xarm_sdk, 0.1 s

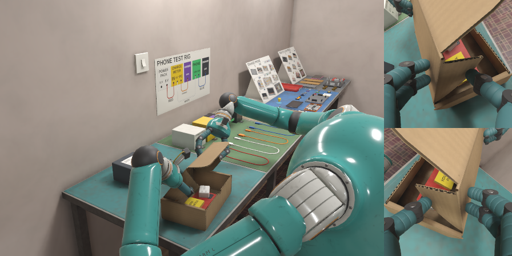R 476 -109 139, -9 76 -64, 77 46 43, 45, tips 0 -30 145, 12 33 147, -12 30 147. L 451 83 140, 10 -76 -64, -87 25 -43, 46, tips 0 32 145, 12 -31 146, -12 -31 146. Base. Camera -36 772 630, 52 -78 -35, -84 -55 -1
right.set_servo_cartesian([475.8, -109.0, 138.8, 145.9, -39.3, 143.9])
right.set_gripper_position(301)
right.move_thumb(0.0, -30.2, 144.8)
right.move_index(11.5, 32.7, 146.5)
right.move_middle(-11.5, 30.2, 146.5)
left.set_servo_cartesian([451.5, 82.8, 140.0, -146.4, -39.4, -128.7])
left.set_gripper_position(310)
left.move_thumb(0.0, 31.9, 145.3)
left.move_index(11.5, -31.1, 146.4)
left.move_middle(-11.5, -31.1, 146.3)
base.move(0.0, 0.0, 0.0)

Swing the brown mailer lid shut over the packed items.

right.set_servo_cartesian([465.8, -113.0, 119.8, 146.1, -39.2, 143.9])
right.set_gripper_position(234)
right.move_thumb(0.0, -26.2, 143.8)
right.move_index(11.5, 26.6, 145.8)
right.move_middle(-11.5, 25.3, 145.4)
left.set_servo_cartesian([440.5, 83.8, 121.0, -146.5, -39.5, -128.7])
left.set_gripper_position(303)
left.move_thumb(0.0, 31.6, 144.9)
left.move_index(11.5, -30.6, 146.4)
left.move_middle(-11.5, -31.0, 146.4)
